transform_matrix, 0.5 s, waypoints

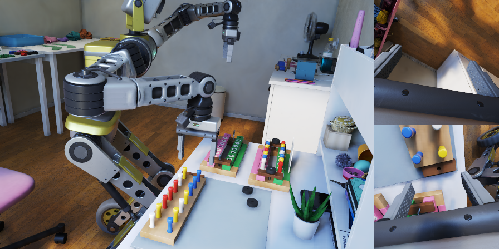R 263 -372 68, 1 1 -100, -94 33 -1, 79. L 416 209 272, 0 0 -100, 0 100 0, 110. Base. Camera 199 -1128 448, 4 94 -35, 100 -2 5
right matrix: -0.334 -0.943 0.008 0.263 -0.943 0.334 0.005 -0.372 -0.008 -0.006 -1.000 0.068; gripper: 0.079
left matrix: -1.000 0.000 -0.001 0.416 0.000 1.000 -0.001 0.209 0.001 -0.001 -1.000 0.272; gripper: 0.110
base: 0.000 0.000 0.000

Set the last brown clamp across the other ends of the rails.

right matrix: -0.333 -0.943 0.002 0.255 -0.943 0.333 0.003 -0.377 -0.004 -0.001 -1.000 0.053
left matrix: -1.000 0.000 0.000 0.416 0.000 1.000 0.000 0.209 0.000 0.000 -1.000 0.272
